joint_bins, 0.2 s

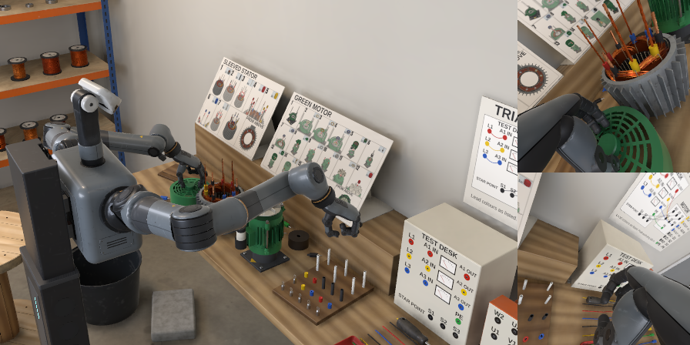R joints 119 107 -119 113 74 -62 59, 564 -475 294, -1 -1 -100, 88 -47 0, 6, tips 17 31 108, 25 62 109, 6 44 75, -13 40 66. L joints -6 80 -8 128 64 -49 17, 496 318 95, -1 -1 -100, -92 40 0, 46, tips 17 -15 124, 26 -78 125, 6 -78 125, -13 -40 67. Torso joints 610. Base. Camera -402 -1595 1292, 46 74 -48, 85 -53 0

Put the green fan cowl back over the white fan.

128 128 128 128 128 128 128 15 128 128 128 128 128 128 128 128 128 128 128 128 129 127 126 127 127 128 128 121 128 128 128 128 128 128 128 128 128 128 128 128 128 128 128 128
